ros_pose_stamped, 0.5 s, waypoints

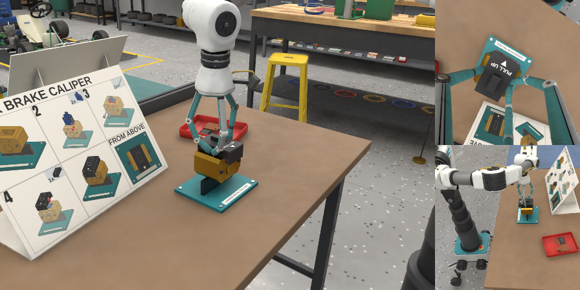R 503 -56 122, 3 -5 -100, 9 99 -5, 38, tips 0 -57 200, 6 7 195, -6 7 195. Base. Camera 74 613 527, 48 -76 -44, -84 -54 2
pose: {position: {x: 0.5030, y: -0.0558, z: 0.1224}, orientation: {x: 0.044, y: 0.999, z: -0.026, w: 0.017}}
gripper: {position: 0.0378}
thumb: {thumb_x: 0.0000, thumb_y: -0.0572, thumb_z: 0.2000}
index: {index_x: 0.0064, index_y: 0.0069, index_z: 0.1950}
middle: {middle_x: -0.0061, middle_y: 0.0070, middle_z: 0.1948}
base: {forward: 0.0000, left: 0.0000, turn_left: 0.000}

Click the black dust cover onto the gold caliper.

pose: {position: {x: 0.5022, y: -0.0567, z: 0.1055}, orientation: {x: 0.044, y: 0.999, z: -0.025, w: 0.013}}
gripper: {position: 0.0212}
thumb: {thumb_x: 0.0000, thumb_y: -0.0320, thumb_z: 0.1984}
index: {index_x: -0.0035, index_y: -0.0077, index_z: 0.1892}
middle: {middle_x: 0.0043, middle_y: -0.0096, middle_z: 0.1882}
base: {forward: -0.0001, left: 0.0001, turn_left: 0.000}
